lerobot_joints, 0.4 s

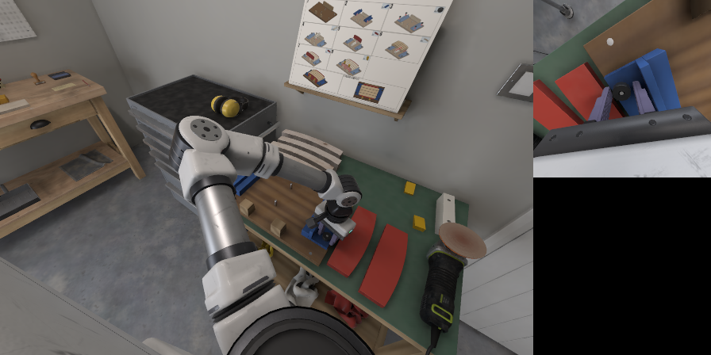R joints -52 106 113 122 88 62 -36, 641 -23 45, 0 0 -100, 50 87 0, 38. Torso joints 668. Base. Head 22 45. Camera 245 30 662, 66 27 -71, 37 -93 0
{"j1.pos": -52.0, "j2.pos": 106.2, "j3.pos": 113.1, "j4.pos": 122.2, "j5.pos": 87.6, "j6.pos": 62.1, "j7.pos": -36.5, "grip.pos": 34, "t1.pos": 668.2, "forward.pos": 0.0, "left.pos": 0.0, "turn_left.pos": 0.0, "pan.pos": 22.0, "tilt.pos": 44.9}

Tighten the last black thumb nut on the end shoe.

{"j1.pos": -51.7, "j2.pos": 106.9, "j3.pos": 113.7, "j4.pos": 122.3, "j5.pos": 87.3, "j6.pos": 61.2, "j7.pos": -79.1, "grip.pos": 34, "t1.pos": 668.2, "forward.pos": 0.0, "left.pos": 0.0, "turn_left.pos": 0.0, "pan.pos": 21.9, "tilt.pos": 44.9}
